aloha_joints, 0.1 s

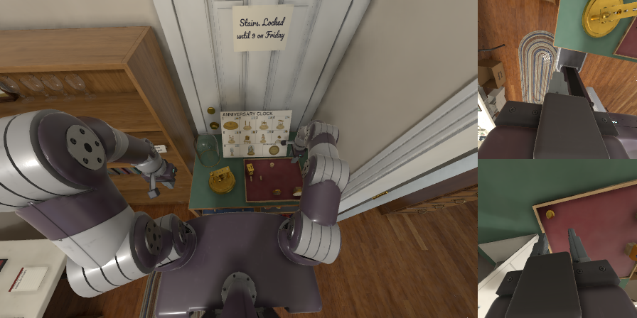R joints 19 67 22 53 0 38 73, 540 -366 72, 0 1 -100, -100 3 0, 42. L joints 18 -11 28 131 2 31 -20, 281 240 325, 1 0 -100, 0 -100 0, 0. Torso joints 918. Base. Camera 21 -26 902, 54 -1 -84, -3 -100 -1
[0.321, -0.191, 0.497, 2.287, 0.036, 0.542, -0.352, 0.00, 0.331, 1.164, 0.387, 0.922, -0.009, 0.659, 1.281, 0.45, 0.918, 0.000, 0.000, 0.000]

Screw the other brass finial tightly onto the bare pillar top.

[0.323, -0.190, 0.497, 2.286, 0.035, 0.542, -0.354, 0.00, 0.374, 1.245, 0.337, 0.839, -0.015, 0.704, 1.229, 0.45, 0.918, 0.000, 0.000, 0.000]
